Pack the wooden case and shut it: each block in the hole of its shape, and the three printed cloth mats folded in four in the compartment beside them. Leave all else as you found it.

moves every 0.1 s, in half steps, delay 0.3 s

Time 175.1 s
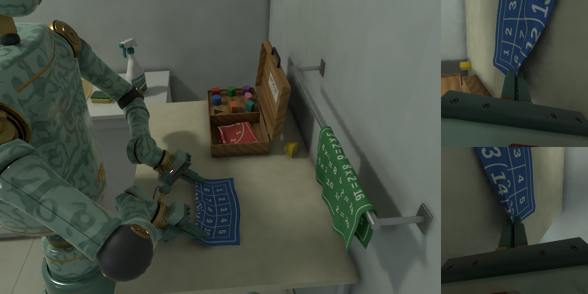C537 R484698413576565505564424504003e457628348 L480699467576565505435576496003e417658533

hold
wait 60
R498498501500500500510 L498500501500498500505
R498498501500500500505 L498498501
R497498500 L497498500500500500506
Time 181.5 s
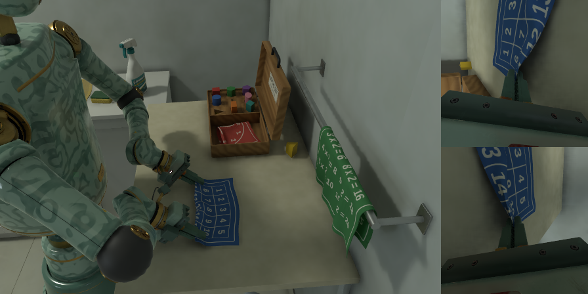C537 R483698413577564505564423505003e456629348 L480699467576564505436577496003e417658533

R497498500500500500504 L497496500
R496496498500500500510 L497496502500500500504
R494496492501500502500 L493496507501500502500
R492496486501500504500 L489496512500500503500
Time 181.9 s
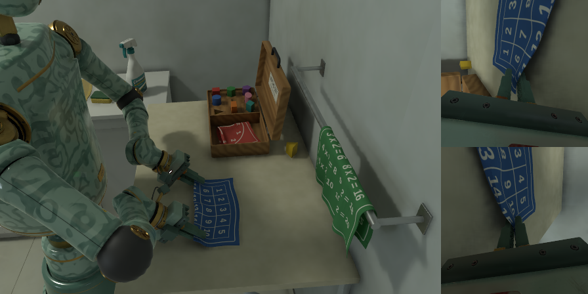C537 R483698413577564505564423505006e456629348 L479699467576564505436577495012e416658533

R488496479499500506500 L488496521499500506500
R485496472499500506500 L484498526500500507500
R485494469499500508500 L481496528500498507500
R488490469500500510506 L482490527500496510505
